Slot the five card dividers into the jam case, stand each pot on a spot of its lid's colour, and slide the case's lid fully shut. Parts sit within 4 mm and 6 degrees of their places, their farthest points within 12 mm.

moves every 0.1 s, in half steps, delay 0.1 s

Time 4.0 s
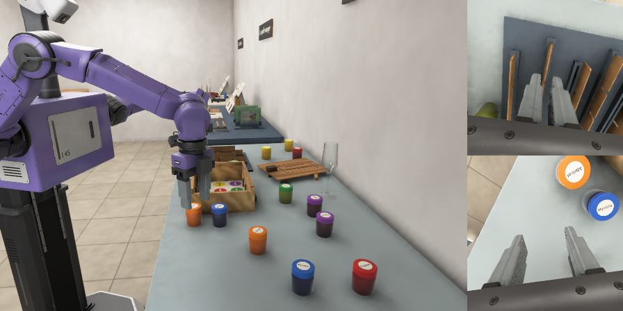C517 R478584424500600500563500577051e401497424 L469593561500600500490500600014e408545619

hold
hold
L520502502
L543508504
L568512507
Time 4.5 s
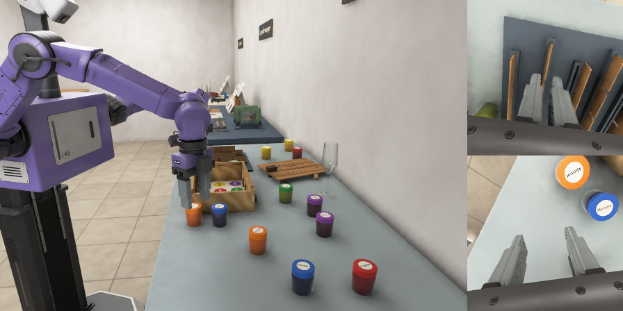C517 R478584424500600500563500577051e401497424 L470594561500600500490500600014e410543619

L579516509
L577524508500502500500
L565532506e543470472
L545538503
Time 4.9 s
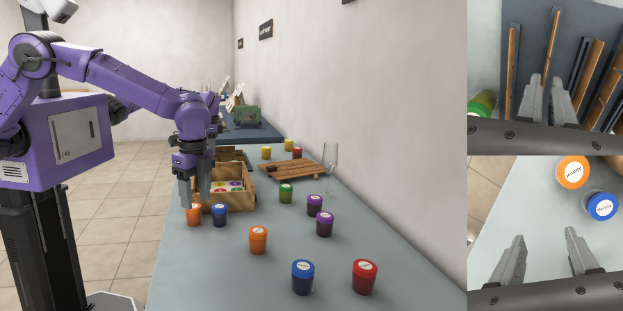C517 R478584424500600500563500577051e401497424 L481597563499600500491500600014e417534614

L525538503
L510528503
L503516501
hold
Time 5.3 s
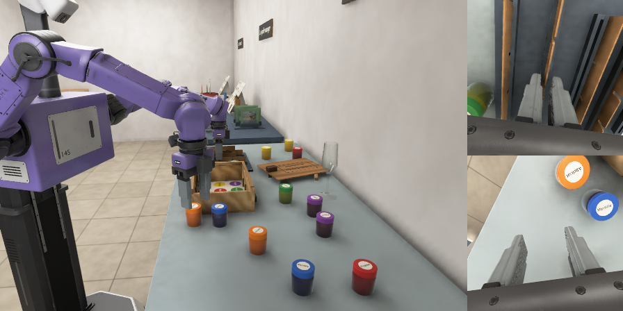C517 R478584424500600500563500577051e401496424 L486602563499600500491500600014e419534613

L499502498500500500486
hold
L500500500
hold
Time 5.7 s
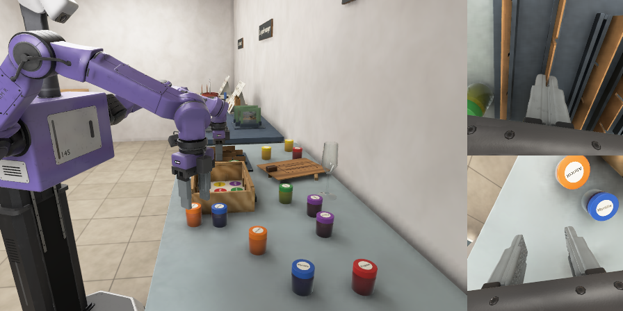C517 R478584424500600500563500577051e401496424 L486602563500600500491500600002e419534613

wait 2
L500474500
L500446496500502500500
L500410483500510500500
L497388467500520500500
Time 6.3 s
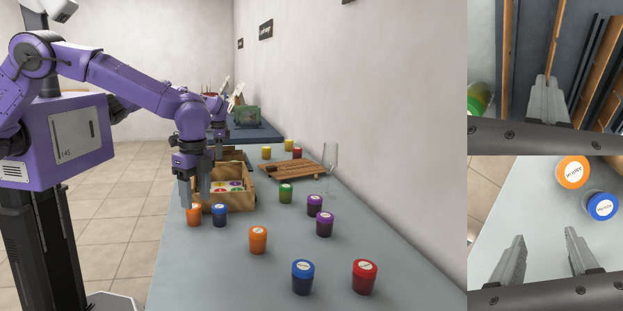C517 R478584424500600500563500577051e401496424 L486600563500600500491500600002e419534613

L496384448500532500500
L495396431500542500500
L496426422500548500500
L496456417500550500500e535462458
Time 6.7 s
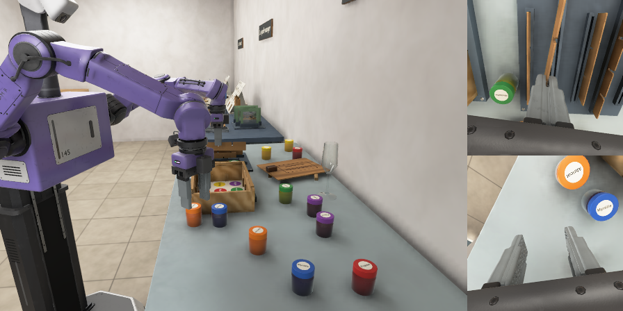C517 R478584424500600500563500577051e401496424 L486582556500600500505500600002e421526610

L496482415500552500500
L496494415500552500500
L496498415498552501500
L494498416498552501500
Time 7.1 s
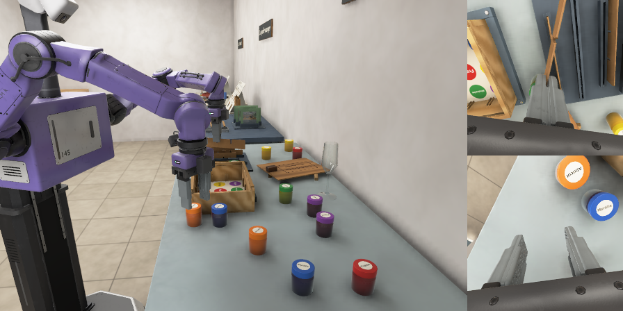C517 R478584424500600500563500577051e401496424 L485577541500600501536499593002e428519601

L494500416498552501500
L494500416500552500500e536490451
L496500415500550500500
L496500415500550500500
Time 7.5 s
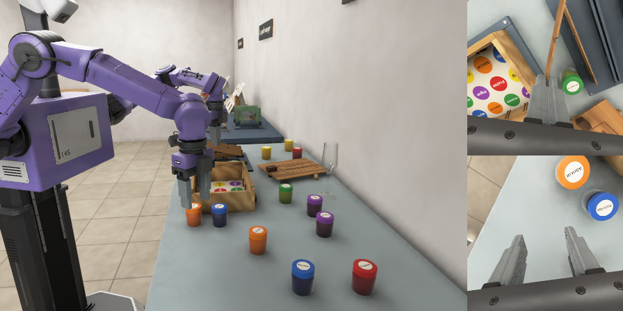C517 R478584424500600500563500577051e401496424 L484577530500600500558500581002e432517595

L496500415497550499500
L496500415497552499500
L496500415497552499500
L496500415500552500500e533502439
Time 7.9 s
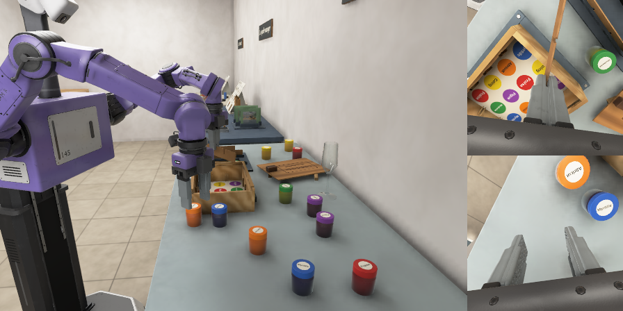C517 R478584424500600500563500577051e401497424 L484577515500600500581500559002e439516584

L496500415500552500500e533506437
L494500416500552500500e530508436
L494500416500550500500e526508437
L493500421498548501500
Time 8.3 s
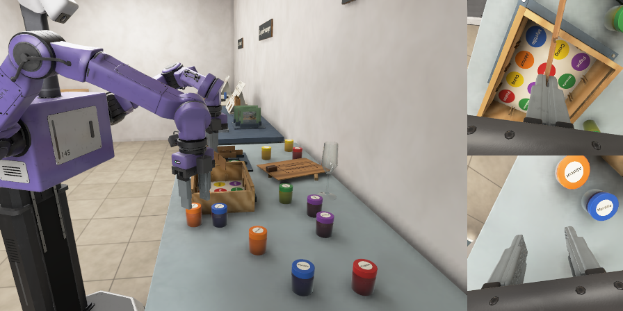C517 R478584424500600500563500577051e401496424 L484577503500600501593500537002e443516576

L496506432497540499500
L497516450497532499500
L498530468499520498500
R500500500 L500538485
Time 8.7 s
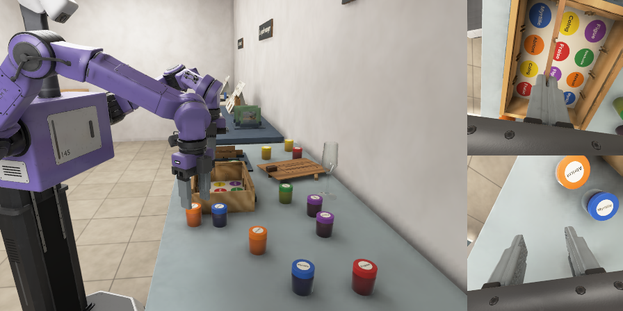C517 R478584424500600500563500577051e401496424 L483578491500600500599500512002e447518566

L500532494500504500500
hold
hold
hold
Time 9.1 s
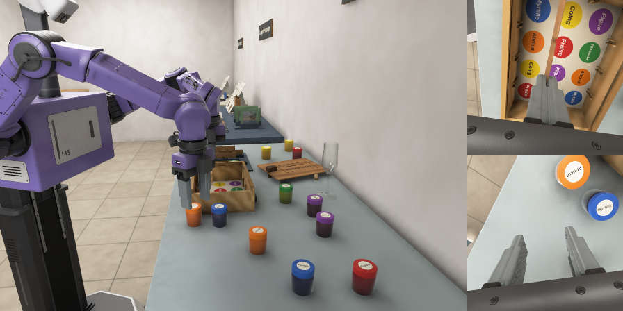C517 R478584424500600500563500577051e401496424 L483583490500600500600500509002e448520565

hold
L500508500
L500516500
L500528500
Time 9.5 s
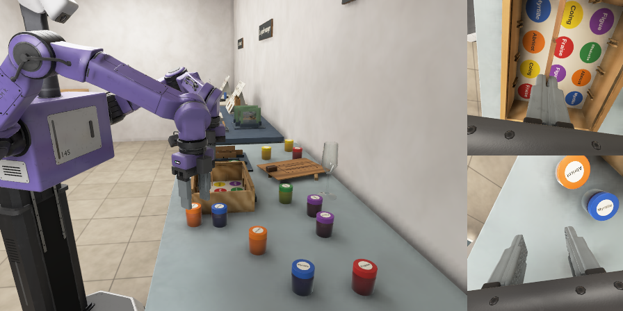C517 R478584424500600500563500577051e401496424 L483584490500600500600500509002e448520565

L500534500
L501540502e507522501
L500542500e507524501
L500544500e507524501
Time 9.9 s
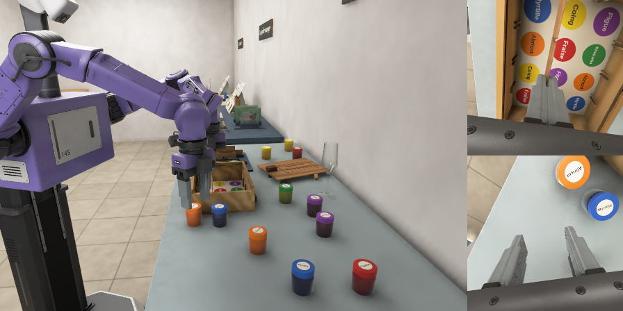C517 R478584424500600500563500577051e401497424 L483589490501600498600500509002e449523567

L498552501e508520493
L503548497e508520493
L500538500
L498532501
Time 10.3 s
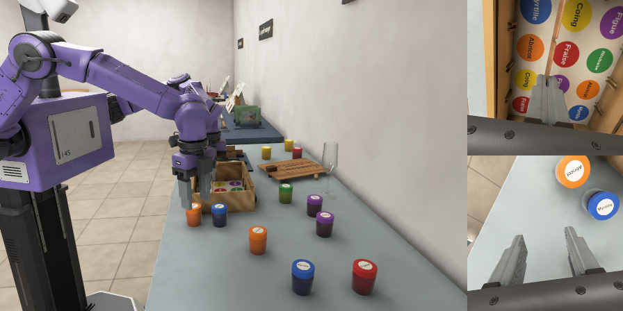C517 R478584424500600500563500577051e401497424 L483597490500600500600500509002e450526565

L498528501
L500526500
L499524498
L500522500
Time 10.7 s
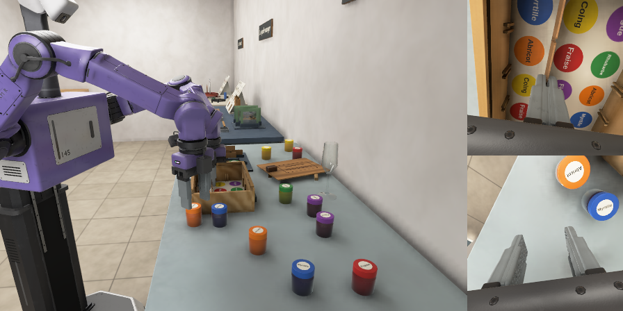C517 R478584424500600500563500577051e401497424 L483601490500600500600500509002e451528565

L500520500
L500516500
hold
hold
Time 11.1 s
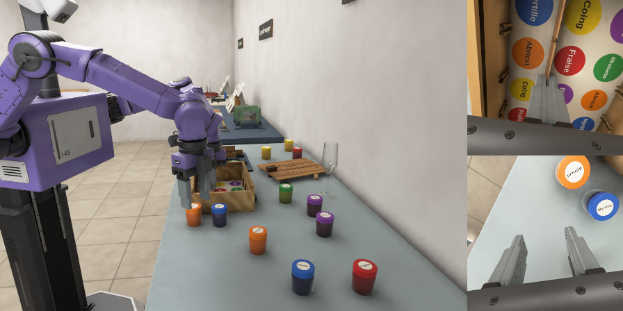C517 R478584424500600500563500577051e401496424 L483603490500600501600500509002e451529564

hold
L500504500
L500502500498500501512
hold
hold
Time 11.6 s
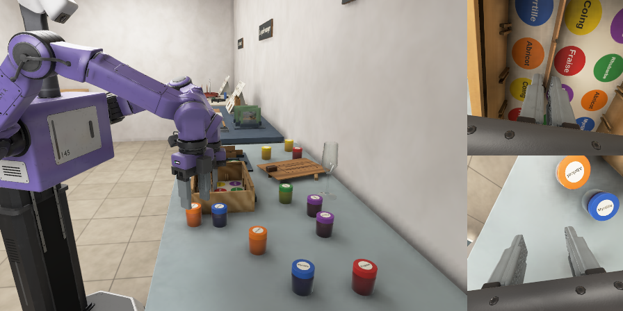C517 R478584424500600500563500577051e401497424 L483604490500600501600500509014e451529565

hold
L497490499
L499456498
L500420500e490468506
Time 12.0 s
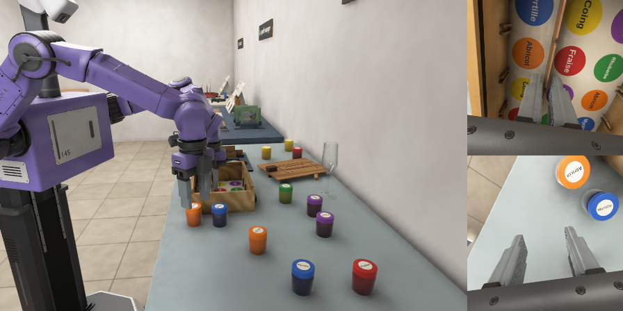C517 R478584424500600500563500577051e401497424 L483602490500600500600500509014e451528565

L500400500e487460505
L499402503500498500500e486462508
L496430517500492500500
L495460535500484500500
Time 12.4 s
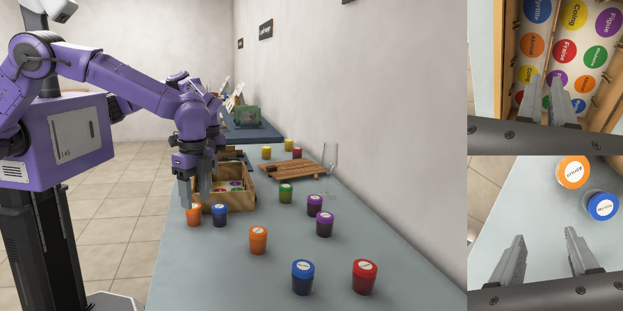C517 R478584424500600500563500577051e401497424 L483588490500600500600500510014e449523566

L491484562500472500500
L486494583500462500500
L483498600500454500500e465494590
L482498609501448502500e459500595
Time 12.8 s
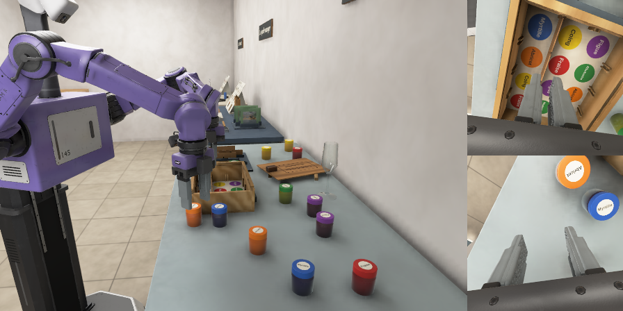C517 R478584424500600500563500577051e401497424 L481585502501600500596500528014e444520577

L481500613501448502500e455508596
L481500613501446502500
L481502613501448502500
L481500613503446501500
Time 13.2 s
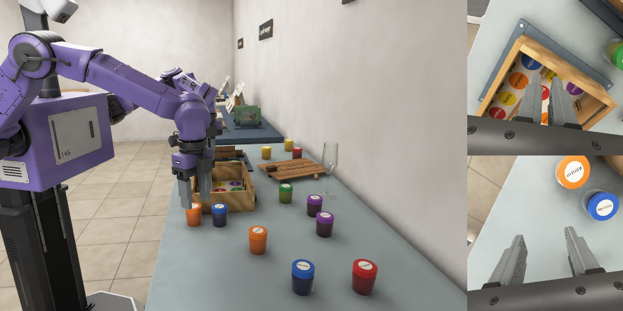C517 R478584424500600500563500577051e401497424 L478585517500600499586500551014e439520588

L481500613503448501500
L481500613502446499500
L480502614500448500500e431548580
L480502614500446500500e430562576
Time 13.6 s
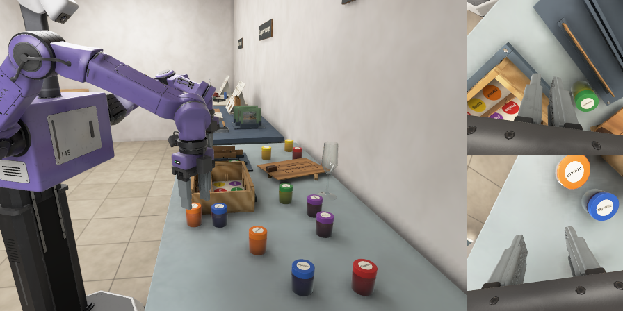C517 R478584424500600500563500577051e401497424 L475585537501600500565500576014e426525605

L481502613501448502500
L481500613501446502500
L481500613503448501500
L481500613503446501500
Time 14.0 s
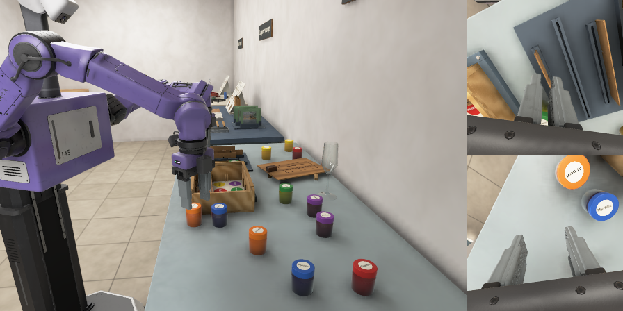C517 R478584424500600500563500577051e401497424 L472585555500600499540501592014e414537616

L482502615503448501500
L482502615503446501500
L482502615503448501500
L483504611503450501500
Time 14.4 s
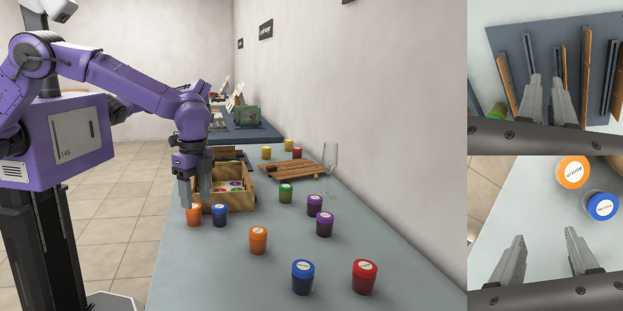C517 R478584424500600500563500577051e401497424 L469585571500600499516501599014e406548620

L485514595503456501500
L489530574503466501500
L493542546503478501500
L497548525
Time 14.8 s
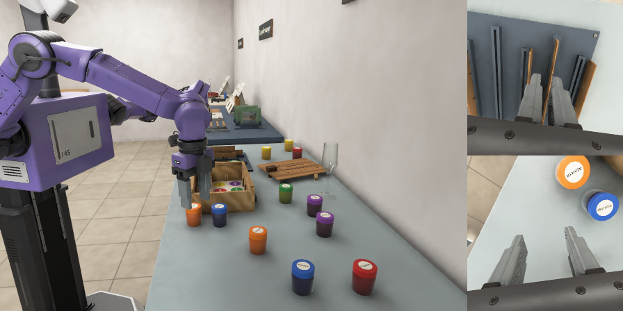C517 R478584424500600500563500577051e401497424 L467588585500600500492500600014e396560622

L497538510
hold
hold
L500502500
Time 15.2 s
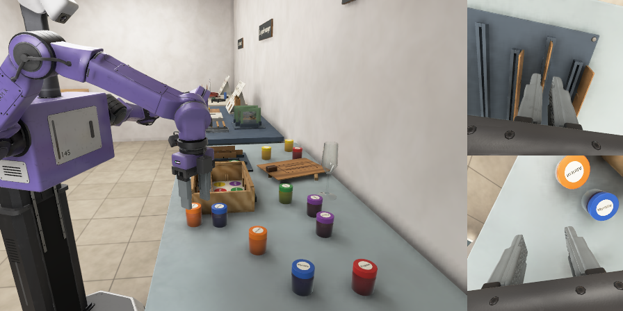C517 R478584424500600500563500577051e401497424 L466593587500600500490500599014e394562621

hold
hold
L522504502
L543508504
L565514506499500498500
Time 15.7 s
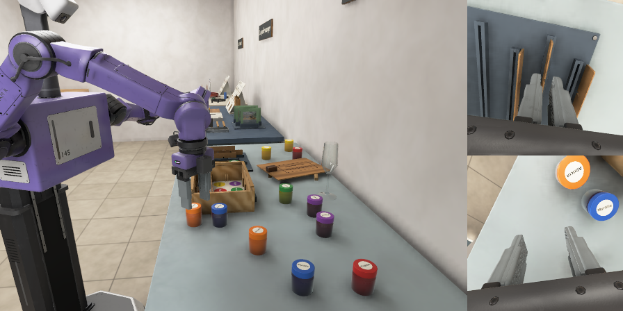C517 R478584424500600500563500577051e401497424 L469594587500600500490500600014e396561621

L578518507
L575524508
L566530508
L543536506
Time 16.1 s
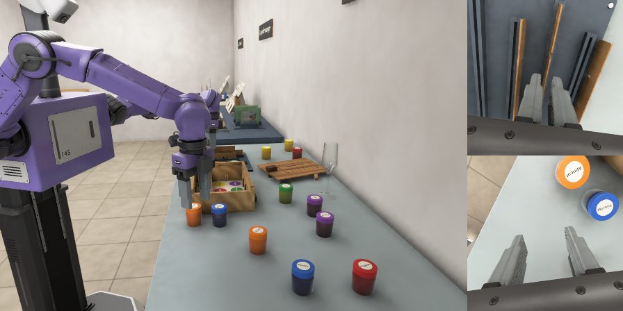C517 R478584424500600500563500577051e401497424 L480597588500600500490500600014e404552621

L523538504
L509530501
hold
hold
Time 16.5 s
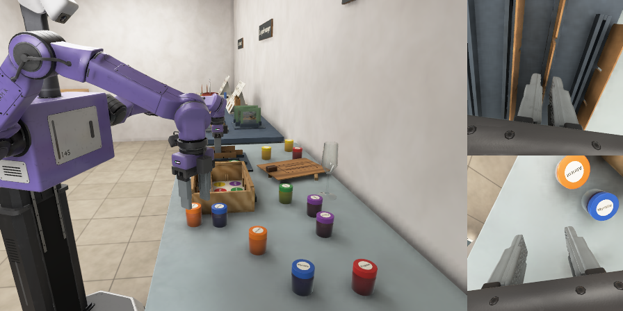C517 R478584424500600500563500577051e401497424 L483602588500600500490500600014e405550620

L500502500500500500486
L500500500
hold
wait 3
L500474500
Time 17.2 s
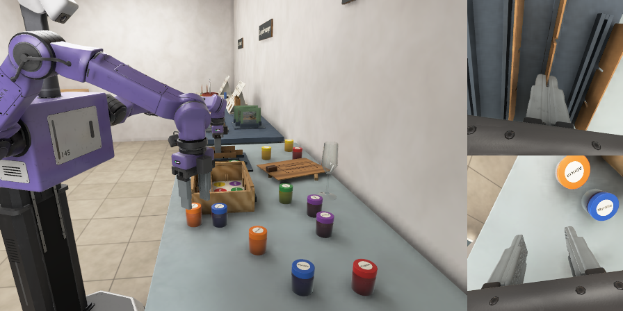C517 R478584424500600500563500577051e401497424 L483603588500600500490500600002e405550620

L501446497500502500500
L503410481500508500500
L504388462500518500500
L508384434500530500500
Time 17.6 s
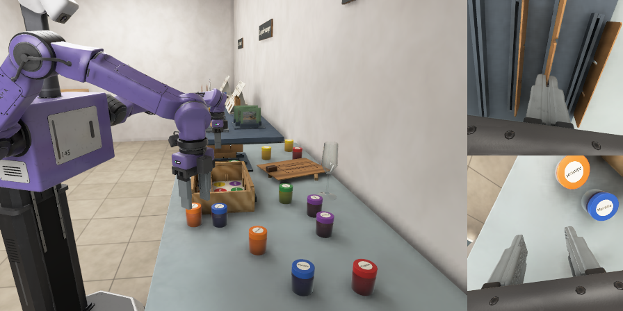C517 R478584424500600500563500577051e401497424 L484592586500600500494500600002e407547620

L510396414500540500500
L512428398500546500500
L514458391498550501500
L514482386498552501500
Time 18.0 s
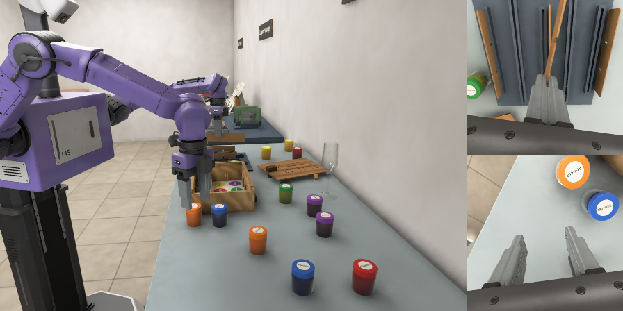C517 R478584424500600500563500577051e401497424 L486579574500600500513500599002e412536617

L514494386498552501500
L514500386498552501500
L513500384497554499500
L513502384497554499500
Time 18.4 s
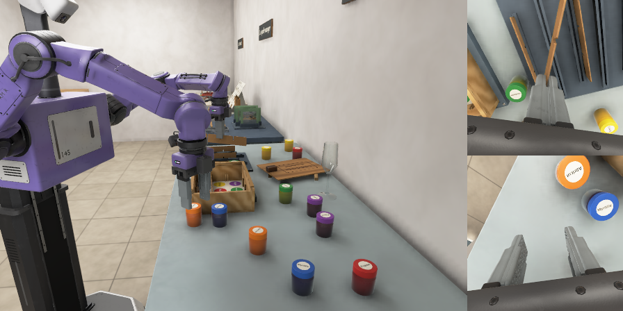C517 R478584424500600500563500577051e401497424 L488577556500600500541500591002e421525609

L516500385499554498500
L516502385499552498500
L516502385499552498500e554480426
L514502386498552501500e553488424
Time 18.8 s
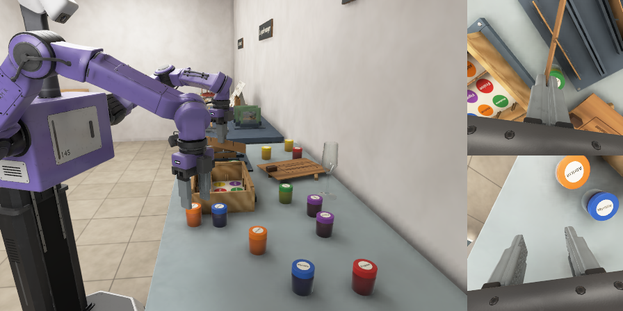C517 R478584424500600500563500577051e401497424 L491577538500600500565500576002e430518598

L514502386498552501500e553494422
L514500386498554501500
L516500385497554499500
L516500385497554499500
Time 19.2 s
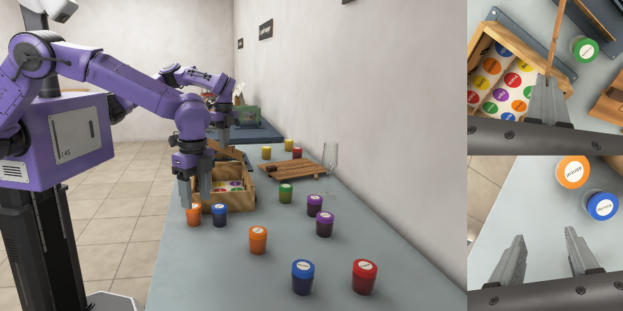C517 R478584424500600500563500577051e401496424 L493577518499600500586501551002e440516582

L516502385499552498500
L515502388499552498500e536512408
L514502393499550498500e532518409
L512508409497542499500
